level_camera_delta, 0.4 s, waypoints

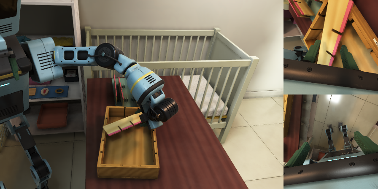R -393 367 534, 0 100 0, -75 0 -66, 110. L 44 670 755, -40 73 56, 42 68 -59, 50. Base. Camera 772, 4 58 81, 100 -7 0

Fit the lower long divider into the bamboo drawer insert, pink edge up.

R500500500 L485525519499500501500 B500500500
